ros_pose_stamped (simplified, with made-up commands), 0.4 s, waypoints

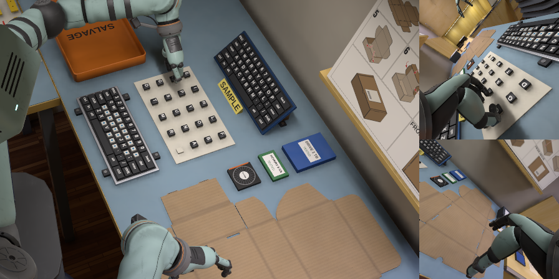R 445 -259 203, 0 0 -100, 100 0 0, 81, tips 13 -10 103, 18 89 104, 3 90 105. L 551 373 34, 0 -1 -100, -18 98 -1, 11, tips 14 -23 90, 14 -56 92, 5 -36 62. Base. Camera 238 -795 1393, 21 56 -80, 96 -26 7
right_pose: {position: {x: 0.4451, y: -0.2595, z: 0.2025}, orientation: {x: -0.707, y: -0.707, z: 0.001, w: 0.001}}
right_gripper: {position: 0.0806}
right_thumb: {thumb_x: 0.0126, thumb_y: -0.0103, thumb_z: 0.1033}
right_index: {index_x: 0.0178, index_y: 0.0890, index_z: 0.1043}
right_middle: {middle_x: 0.0034, middle_y: 0.0896, middle_z: 0.1053}
left_pose: {position: {x: 0.5512, y: 0.3730, z: 0.0341}, orientation: {x: 0.089, y: -0.996, z: 0.005, w: 0.002}}
left_gripper: {position: 0.0110}
left_thumb: {thumb_x: 0.0139, thumb_y: -0.0228, thumb_z: 0.0900}
left_index: {index_x: 0.0142, index_y: -0.0565, index_z: 0.0918}
left_middle: {middle_x: 0.0051, middle_y: -0.0364, middle_z: 0.0618}
base: {forward: 0.0000, left: 0.0000, turn_left: 0.000}

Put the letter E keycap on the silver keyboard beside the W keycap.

right_pose: {position: {x: 0.4453, y: -0.2596, z: 0.2023}, orientation: {x: -0.707, y: -0.707, z: 0.001, w: 0.002}}
left_pose: {position: {x: 0.5974, y: 0.3898, z: 0.0169}, orientation: {x: 0.091, y: -0.996, z: 0.001, w: -0.003}}
left_gripper: {position: 0.0115}
left_index: {index_x: 0.0140, index_y: -0.0563, index_z: 0.0917}
left_middle: {middle_x: 0.0050, middle_y: -0.0366, middle_z: 0.0616}
base: {forward: 0.0000, left: -0.0001, turn_left: 0.000}
